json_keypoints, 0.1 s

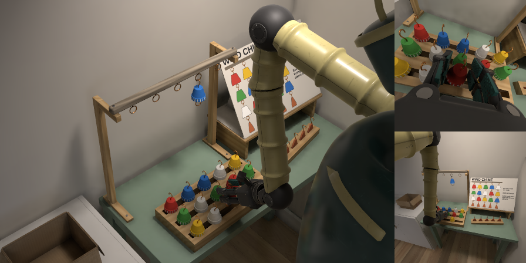R 620 -65 117, 80 13 -58, 15 -99 -1, 44. Camera -308 685 1403, 63 -42 -66, -55 -83 1
{"arm": {"points": [523.8, -80.7, 185.9, 615.5, -33.1, 116.9, 625.4, -96.7, 116.2]}}

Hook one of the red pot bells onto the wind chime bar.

{"arm": {"points": [534.7, -64.6, 231.5, 627.0, -20.9, 162.4, 635.7, -76.6, 161.8]}}
